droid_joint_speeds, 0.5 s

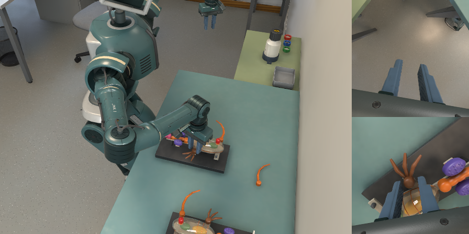R joints 105 69 -111 126 -89 82 -4, 358 -278 82, -1 1 -100, -86 51 1, 26. L joints 83 93 -69 116 97 -102 -39, 328 441 172, 0 -1 -100, -89 -47 0, 27. Torso joints 352. Base. Camera 421 -1053 1014, -12 70 -71, 98 18 1

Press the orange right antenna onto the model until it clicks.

[0.07, -0.24, 0.16, -0.59, 0.23, 0.20, -0.67, 0.69, 0.00, 0.00, 0.00, 0.00, 0.00, 0.00, 0.00, 0.76, -0.001, 0.000, 0.000, 0.000]
